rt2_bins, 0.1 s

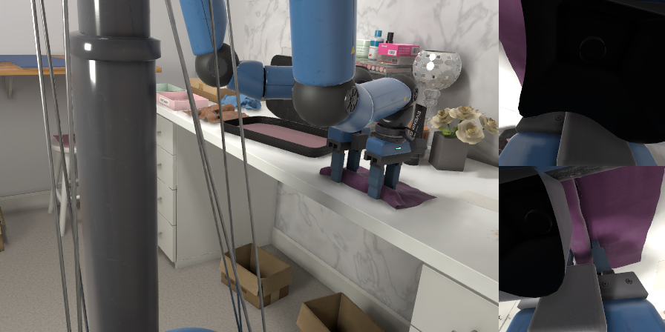R 449 -75 765, 0 0 -100, 100 1 0, 38. L 440 40 764, -1 0 -100, -100 0 1, 38. Base. Camera -302 -709 1126, 50 80 -32, 86 -51 6

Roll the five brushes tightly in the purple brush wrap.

0 128 128 128 128 128 128 142 128 128 128 128 128 128 140 128 128 128
